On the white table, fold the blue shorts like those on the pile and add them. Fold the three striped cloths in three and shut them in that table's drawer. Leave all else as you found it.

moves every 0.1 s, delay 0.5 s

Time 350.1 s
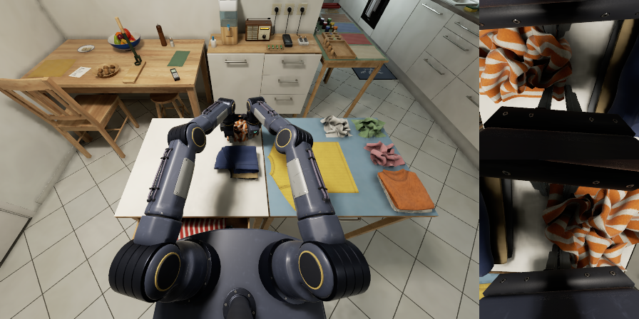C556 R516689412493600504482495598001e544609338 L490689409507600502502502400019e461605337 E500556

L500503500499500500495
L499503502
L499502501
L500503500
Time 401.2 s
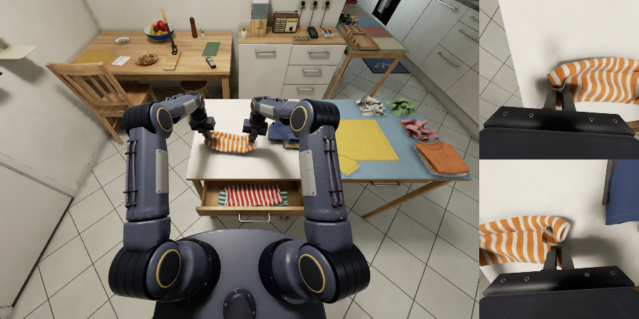C556 R516677394488599501599512489008e548578330 L461676400513599499599487489009e444582331 E500556

R513492474500498500500 L511492472499498500500
R514492472 L512492469
R514492471499498500500 L512492469500498500500
R514493471 L512494468
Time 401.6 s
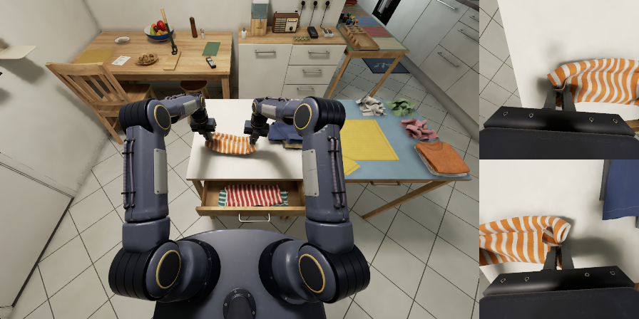C556 R518676391488599501599512490008e550575328 L463675396512599500599488491009e444577329 E500556

R513495472500498500500 L512495470500499500500
R514497472 L512497470500499500500
R513499473500499500500 L511498471500498500500
R512500472 L511500469
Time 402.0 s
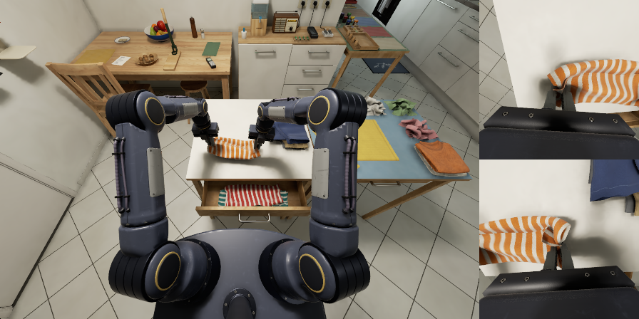C556 R523673381488599501599512493008e555566323 L467672385512599499599488493009e445567324 E500556

R512500471500499500500 L512500468
R513500469500498500500 L513500466500499501500
R514501468 L513501465
R514502468 L513501466500499500500
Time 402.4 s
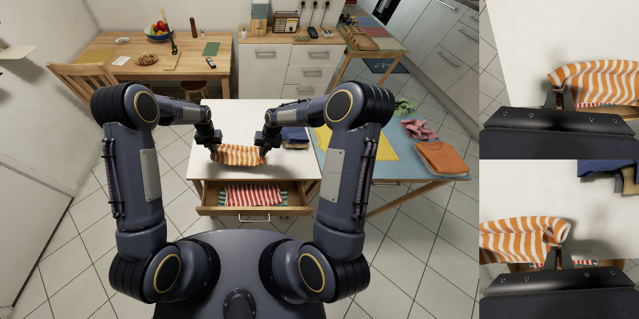C556 R529671369488599500599512495008e560558317 L472671373512599500599488495009e446559318 E500556

R514502468499499500500 L513502466
R512502470 L512502468500499500500
R512502472500499500500 L511503469500499500500
R511503474500498499500 L511503472500498500500
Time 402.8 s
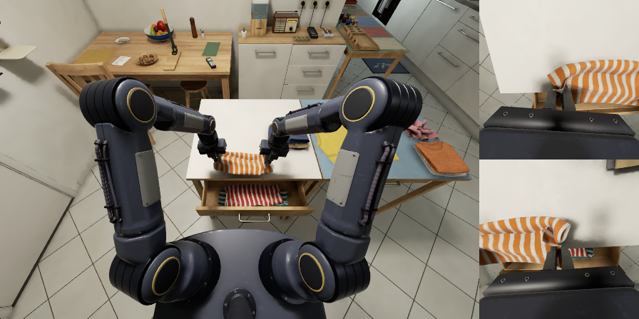C556 R534671358488599500599512496008e564553311 L477671360512599500599488496009e449554313 E500556

R510503477 L510503476
R508503481500499500500 L508503480
R507503485500499500500 L507504483500499500500
R506505489 L506505488
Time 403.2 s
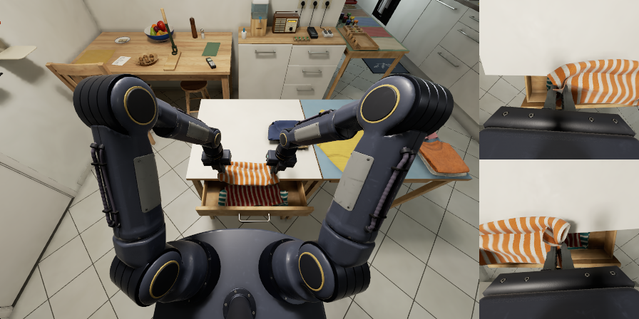C556 R540672346488599500599512498008e567549306 L483672347512599500599488497009e452549308 E500556

R505508492 L505508492
R505512493 L504511494
R504515494 L504515494
R503517495 L503517495
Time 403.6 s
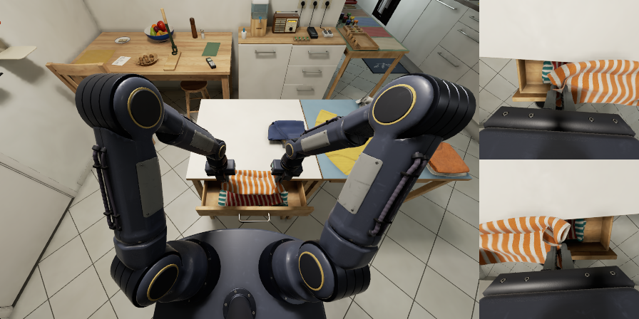C556 R544673336488599500599512499008e570547303 L487673337511599501599489499009e457547305 E500556

R503519496 L503519495
R502519497 L502519496
R502518497 L501518497
R501516498501500500500 L500516499
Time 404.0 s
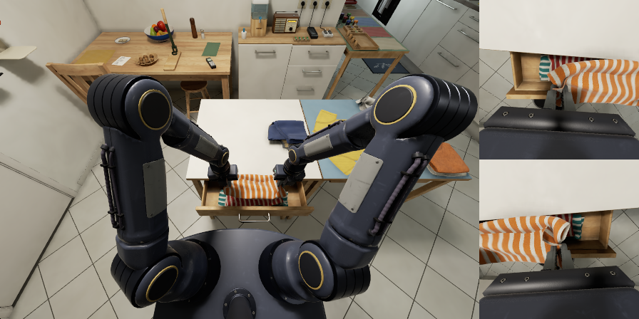C556 R546677333488599499599512500008e570548304 L489677333511599501599489500009e460548306 E500556

R500514500502500500500 L500514501502500500500
R499513502503500500500 L499513502503500500500
R499512504503499500500 L499512503503500500500
R500511504503500500500 L499512504503500500500
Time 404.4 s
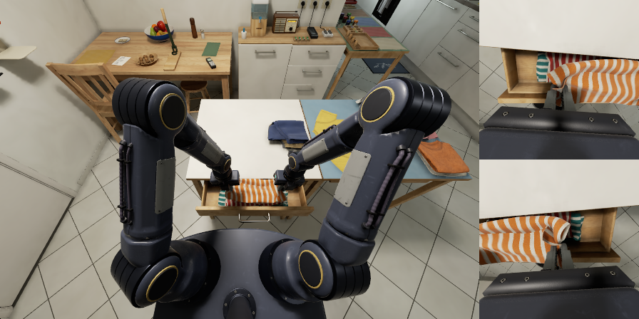C556 R547685331488599499599512500008e570553310 L491685331511599501599489500009e464553311 E500556

R500511505504500500500 L500511505503500500500
R500511505504500500500 L500511505504500500500
R500510504503500500500 L500510505504500500500
R500510503503500500500 L499510504
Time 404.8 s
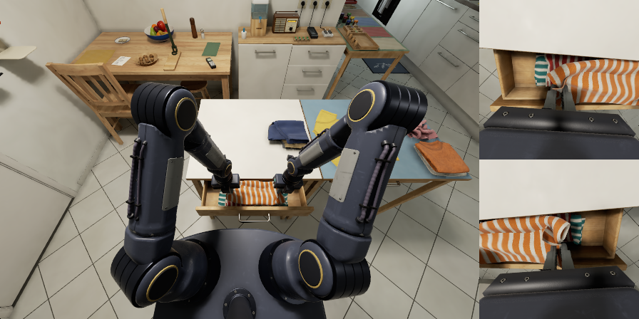C556 R548691332488599501599512500008e568557315 L491691332511599503599489500009e468558315 E500556

R500510503 L500510503502499500500
R499510503502500499500 L499510502502499500500
R500510502502500499500 L500510501502500500500
R500508501 L499509502502500500500
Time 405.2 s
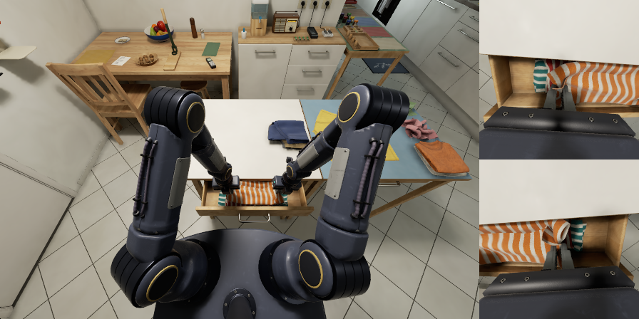C556 R548696334488599506599512501008e566561319 L491696334511599507599489499009e471562317 E500556

R500507501502500500500 L499508502502500500500
R500505501 L499505501
hold
hold
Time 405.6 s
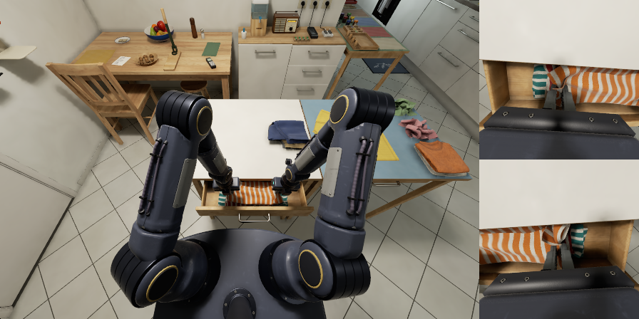C556 R548700336488599509599512501008e564565322 L491700336511599510599489499009e474565319 E500556

L500499499
hold
R499501499 L500500499
R499503499 L500503499
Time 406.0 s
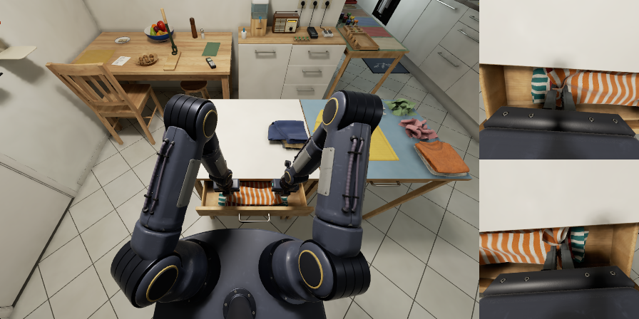C556 R548704336488599512599512501008e562568324 L491704337511599512599489499009e476568321 E500556

R499505499 L499506499
R500507499 L499507499
R500508499 L499508499
R499509499500499500500 L500509498499500499500
R499509499 L499509498
R499508499499500500500 L499508499
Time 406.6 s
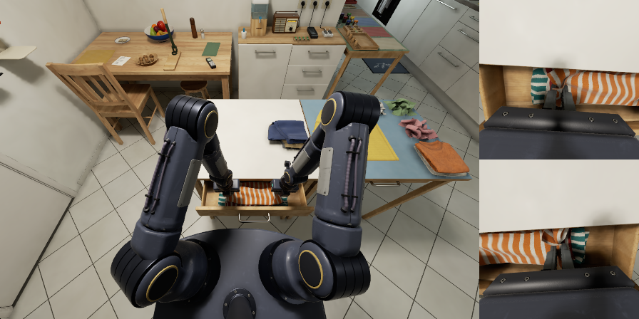C556 R548705336488599512599512501008e562569325 L491705336511599512599489499009e476569321 E500556

R499507498 L500507499
R499506499 L500506499
R500504499 L499504499
R500502499 L499502499499500500500
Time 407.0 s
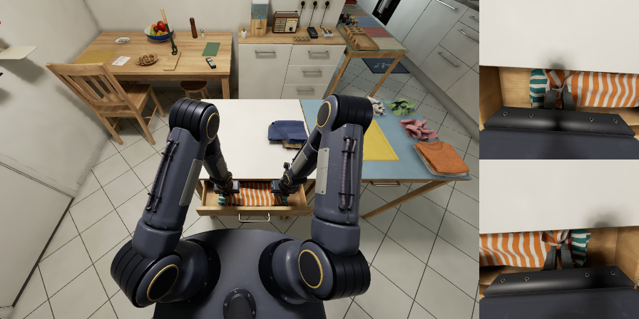C556 R547709336488599511599512502008e561572327 L491708336512599511599488499009e476572323 E500556

hold
L499500499500500500500
hold
L500499499
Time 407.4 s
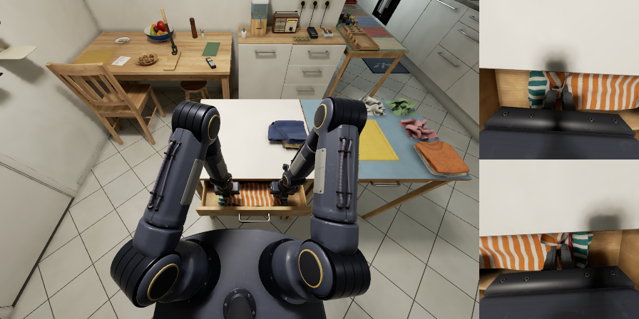C556 R547712336488599511599512501008e561575329 L491711336512599511599488499009e476576325 E500556

R500499499500500500518 L499499499500500500518
R502499499500500499500 L497500500500500501500
R504500499500500498527 L495500499500500502527
R505500499 L494500499500500502500
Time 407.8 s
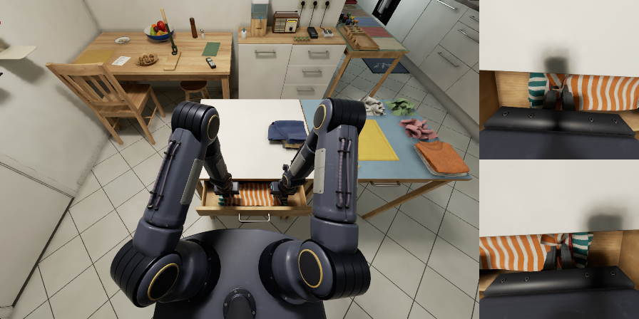C556 R547712336488599511599512501008e561576329 L491712336512599511599488499009e476576325 E500556

R505500499500500499533 L494500499500500502513
R506499500500500498500 L494500499500500502500
R505499500500500498513 L495499499500500502509
R505500499 L494499499
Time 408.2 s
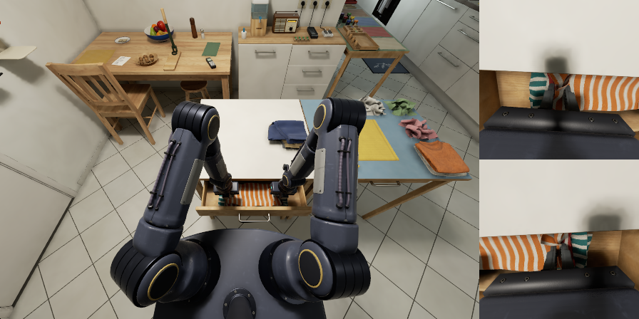C556 R548712336489599511599511501008e561576329 L490712336511599511599489499026e476576325 E500556

R505500499500500499509 L494500500500500501509
R506499499500500498500 L494500500
R505499499 L494499500501500501500
R505499499500500498500 L494499499501500502500
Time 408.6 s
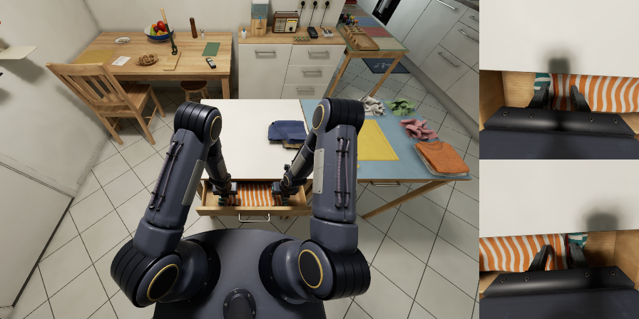C556 R550712336491599510600509501051e560576329 L488712336509599510600491499053e477576325 E500556

R505499499 L495499499
hold
hold
hold
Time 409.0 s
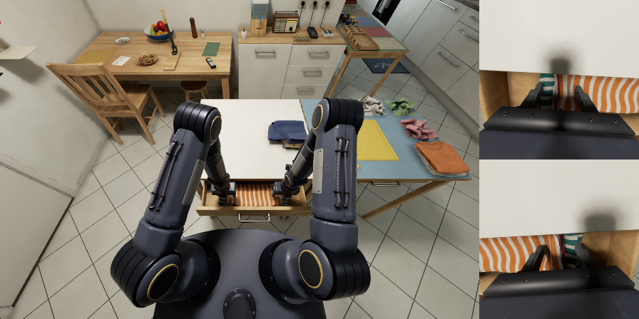C556 R553712336493599510600507501062e560576329 L485712336507599510600493499064e477576325 E500556

hold
hold
R499500499 L500500500
hold
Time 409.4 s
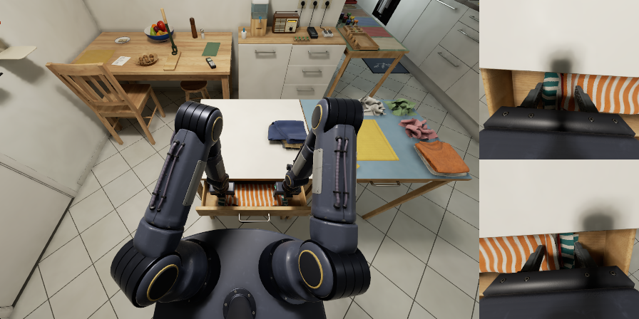C556 R554712336494599510600506501062e559576329 L484712336506599511600495499064e478576324 E500556

L499500500
R499499500
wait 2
R500495499 L500496499499500500500
R500490498 L500490498
R499484497499500499500 L500484497499499501500
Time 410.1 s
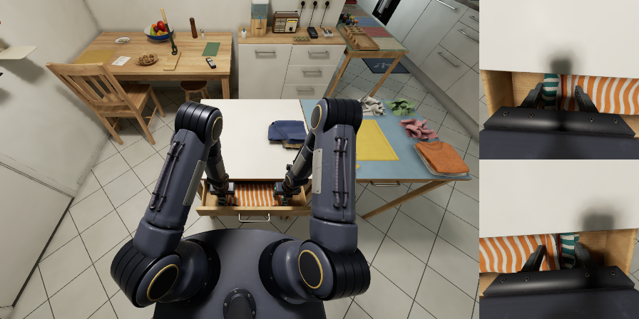C556 R554712336494599510600506501062e559576329 L484712336506599511600495499064e478576324 E500556

R499481497 L500481496499499501500
R499479498499500499500 L500480497
R499480498 L500480497498500501500
R499481498499500499500 L500481497
R500484498 L499484497
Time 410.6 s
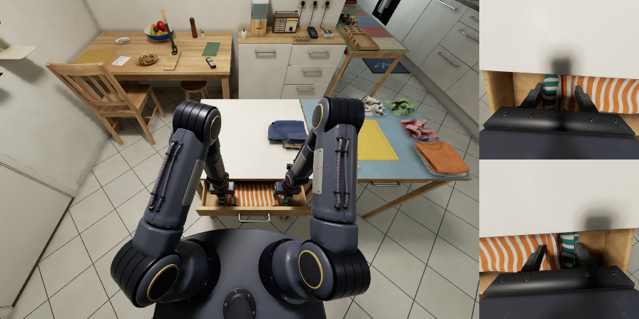C556 R554711336494599510600506501062e559574328 L484711336506599510600495499064e477574324 E500556

R500489498499501499500 L499489498499500500500
hold
R499499499
hold
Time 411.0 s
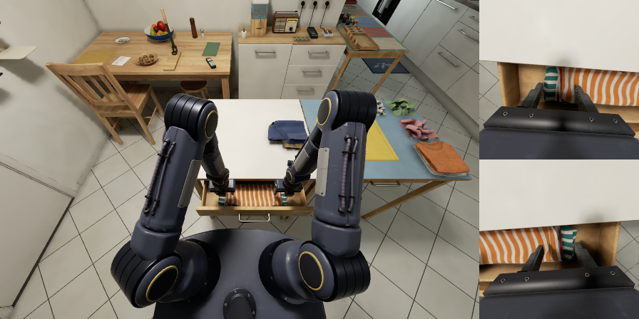C556 R554703335496600509600504501062e559566323 L484703335504600508600496500064e476567320 E500556

R500499499500500500488 L500499499500500500487
R497500499 L503500499500500501500
R492502500500500499475 L508502500500500502474
R487504500499500498500 L512504500500500502500
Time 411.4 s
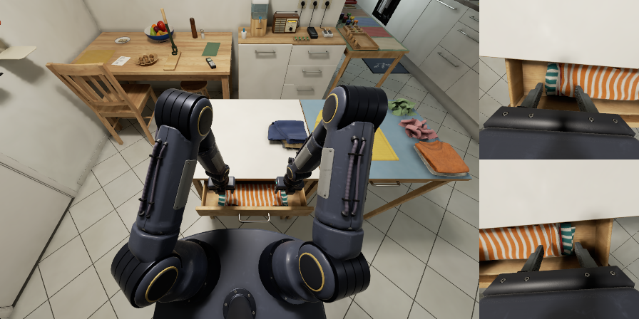C556 R554698335497600508600503500062e559562321 L484698335504600507600496500064e474563317 E500556

R484505500499500498477 L514505500500499502470
R483505500499500498500 L516506500500499502500
R483506500500500498487 L517507500499500502486
R486507500500500498500 L514506500499500502500
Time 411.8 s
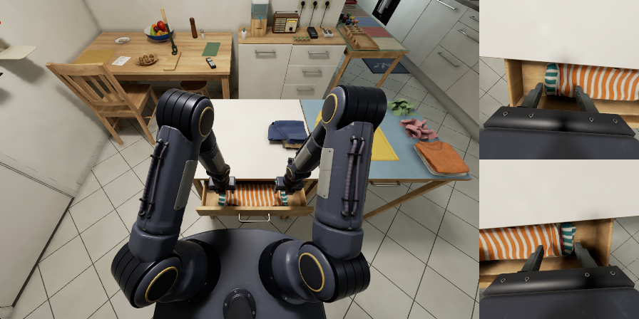C556 R553698335497600507600503500055e559562321 L485698335503600507600497500062e475563317 E500556

R489507500499500498500 L511506500500500502500
R492507499 L507507499
R494508499500500499497 L505508499500500501497
R496509499 L503510499
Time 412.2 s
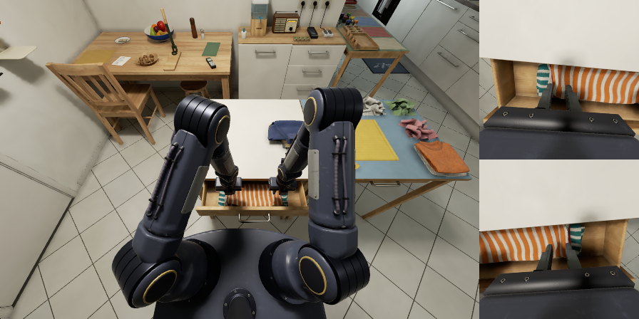C556 R547701335500600506600500500018e550564322 L491701335500600506600500500018e483565315 E500556

R497510499 L502510499
R498511499 L502511499
R498510499 L502510500
R498509500 L501509499
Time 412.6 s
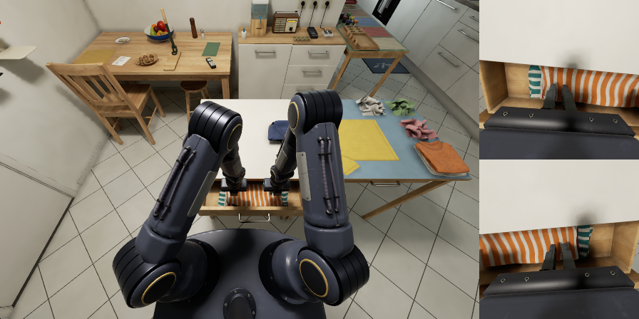C556 R542704335502600505600498500007e542567324 L495704335497600506600503500007e489569314 E500556

R498508500500500500503 L500507499500500500503
R499505499500500500503 L500505499500500500503
R500501499500500500503 L500502500500500500503
R500499499500500500497 L500500499500500499497
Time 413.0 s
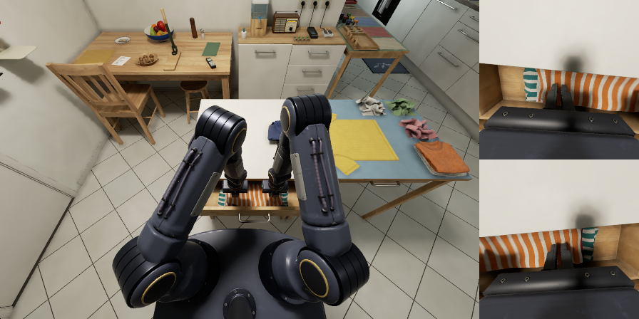C556 R541708335503600505600497500007e539571326 L496708335497600505600503500007e492573316 E500556

hold
hold
hold
hold
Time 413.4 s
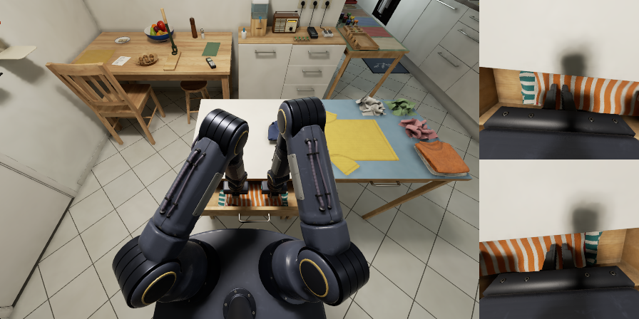C556 R541711335502600505600498500010e538574327 L497711335497600505600503500010e493576317 E500556

hold
R500500499 L500500500
hold
R500501499
L499500499
L499501499
R499500499500500500507 L500501499501500500507
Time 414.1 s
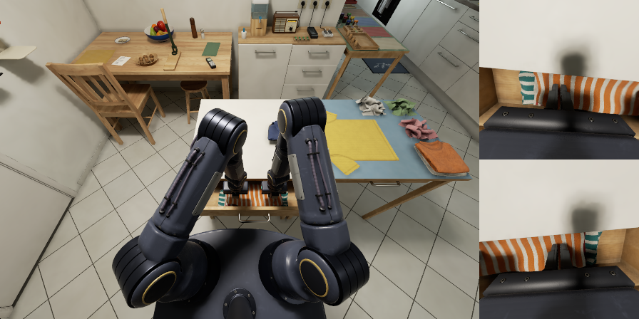C556 R541711335502600505600498500004e538574327 L497711335498600505600502500005e492576317 E500556

R499501499
L500500499
R500500500
R501500500500500500508 L498501499500500500508
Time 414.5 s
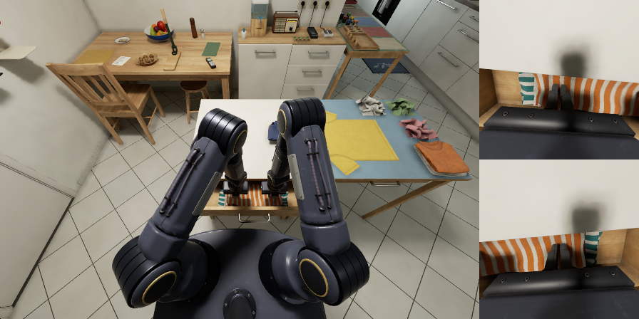C556 R541712335502600505600498500004e538575328 L497712335498600505600502500005e492576317 E500556

R502500500 L497501500
R503501499501500500508 L496501499500500500507
R504500499 L495500500
R505500499500500500507 L494500499500500500508
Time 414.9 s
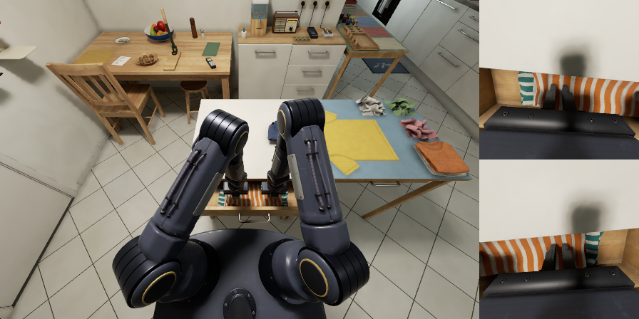C556 R541712335502600505600498500011e537575328 L497712335497600506600503500012e493577317 E500556

R505500500 L495500500
R505501499500500500508 L495500499500500500508
R504500499 L495500499
R504500499500500500508 L495500499500500500508
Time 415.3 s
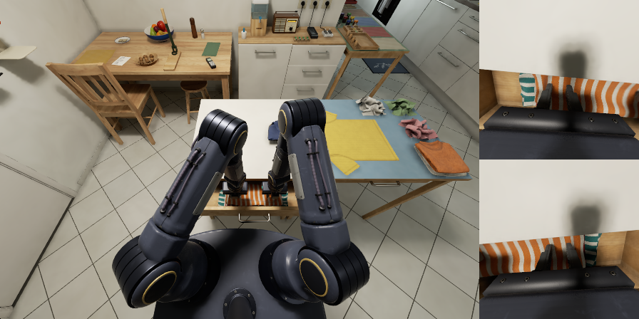C556 R542713335502600505600498500027e538576328 L496713335497600506600503500027e492577318 E500556

R504500499 L495500499
R505501499500500500508 L495500499500500500508
R505500499 L495500499
R505500500500500500508 L495501500500500500507
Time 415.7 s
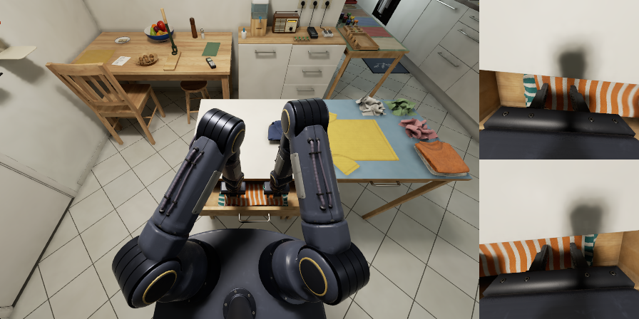C556 R544713335502600505600498500042e540576329 L494713335497600505600503500043e491577319 E500556

R504500500 L495501500
R504501499 L495501499
R504500499 L495500499
R504500499 L495500499
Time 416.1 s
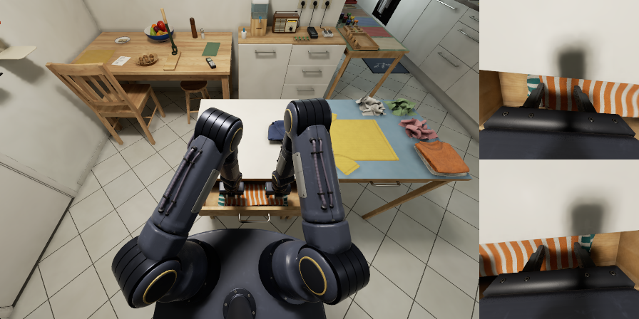C556 R546713335502600505600498500058e542576329 L492713335497600505600502500058e490577319 E500556

R502500499 L497500500
hold
R500500499
L500500499
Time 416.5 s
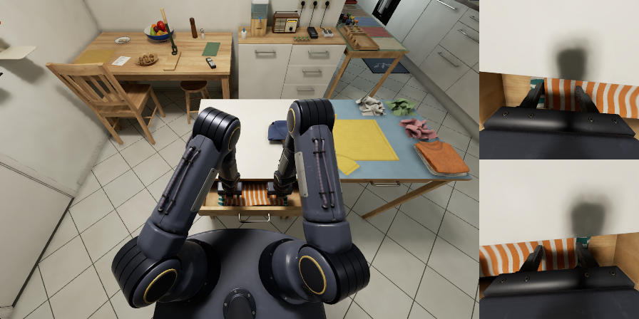C556 R548714335502600505600498500066e544577330 L490714335497600505600503500065e489578320 E500556

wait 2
R499493499 L500494499
R499487499 L499488498
R499482499 L499482498
R499479498 L499479498
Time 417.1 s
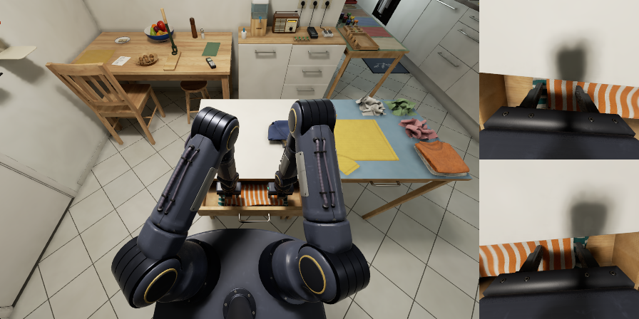C556 R549714335502600505600498500066e545577330 L489714336497600505600503500065e488578321 E500556

R499478498 L500478498
R499477498501499500496 L499477498
R498477497500495501500 L497475499499501499500
R496476496498490502492 L495473500499503499500
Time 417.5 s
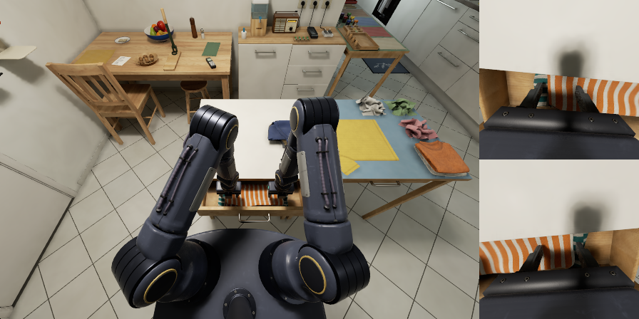C556 R549711335502600505600498500066e545575329 L489711335497600505600503500065e487576320 E500556

R495476495497488503500 L493472499498503499500
R494474493497488503496 L492469499498503500500
R492475491498488503500 L489469499498503500500
R491478491498488504496 L487470500498503499500
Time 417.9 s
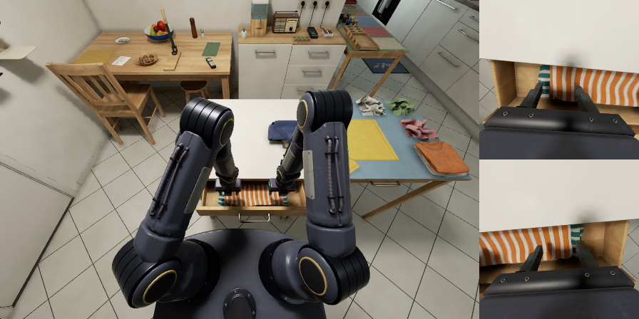C556 R548702335502600506600498501066e547566324 L489702335498600505600502500065e485568316 E500556

R491484491497488504500 L486474500498503499500
R491489491498487503500 L487477500498503500505
R490494491501485503500 L487481500499504500500
R489498491504483503496 L486484501500505500510
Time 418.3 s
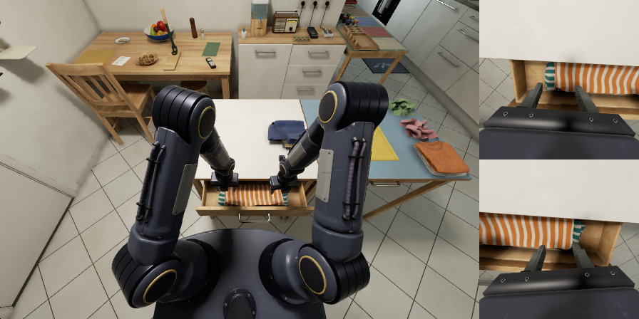C556 R546692333497600502598502518054e555558317 L486690335499600503600501496065e476558312 E500556

R487500492505482503500 L485486502500505500500
R485501492506481503500 L485486503500505500505
R484502491506481503500 L484487504500506500500
R483502490506481503497 L483488503500506500505
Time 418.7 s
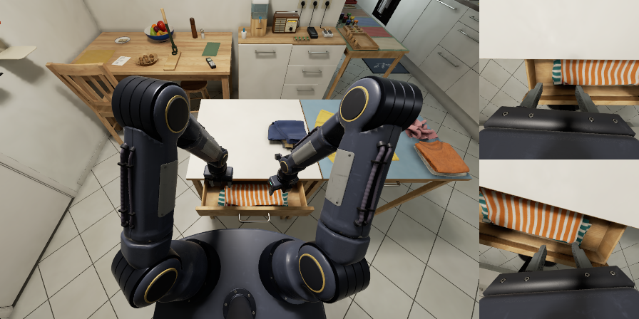C556 R543686329492600498593508535050e562553312 L480680335500600500600500491065e466550307 E500556

R483502489505481503500 L482489504500505500500
R482502489505481504500 L482489504500505500505
R481502490506481504500 L483489504500505500500
R481502490506482503496 L483490504500506501505
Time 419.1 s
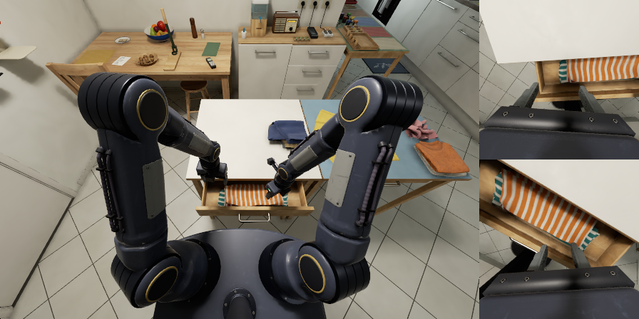C556 R537686326488599503581508559046e561552311 L474674337500600500599500484080e459546304 E500556

R481502489506482503500 L483491505500506501500
R482502489506481503500 L483491505500505500505
R483502490505481503500 L485491504500505500500
R483502491505482503497 L485492503500506500505
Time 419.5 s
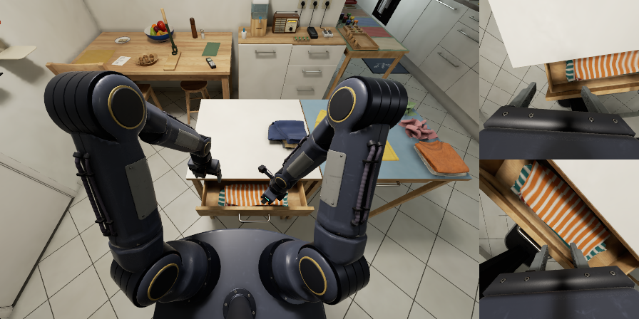C556 R530687322482598507562506579043e556553312 L467669338500600500597500476090e451544301 E500556

R484502491506481503500 L486493504501506500500
R486502491506481503500 L487494503500505500504
R488501493506481504500 L489494502500505500500
R490501494505483504500 L491494502500505500500
